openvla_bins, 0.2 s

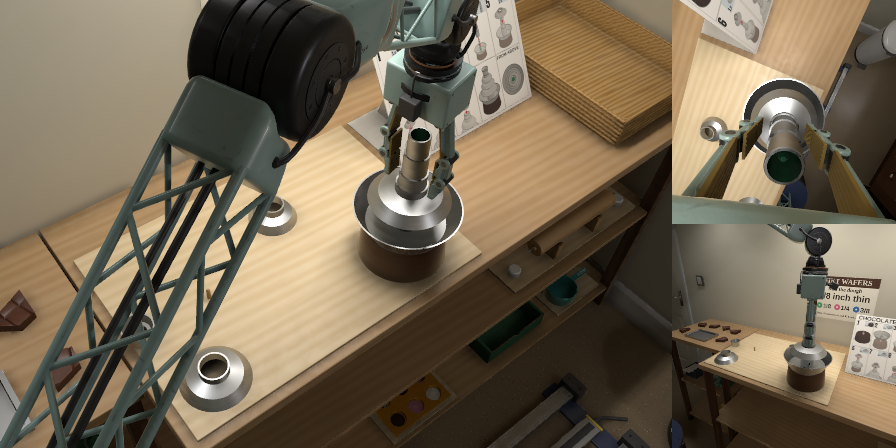R 139 -92 1338, -4 64 77, 79 49 -37, 83. Base. Camera 1187, 4 -64 -77

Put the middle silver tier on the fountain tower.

129 106 102 128 128 128 120 128 128 128
